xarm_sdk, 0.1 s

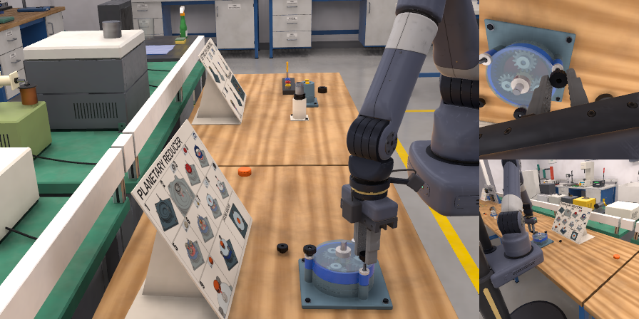R 338 329 109, 0 0 -100, -41 91 0, 24. Base. Camera 526 1256 655, 4 -93 -36, -100 -3 -3
arm.set_servo_cartesian([337.6, 328.7, 109.0, -179.9, -0.3, -155.8])
arm.set_gripper_position(189)
base.move(0.0, 0.0, 0.0)

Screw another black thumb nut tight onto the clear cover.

arm.set_servo_cartesian([338.6, 328.3, 107.8, -180.0, -0.2, -156.1])
arm.set_gripper_position(110)
base.move(0.1, 0.0, 0.0)
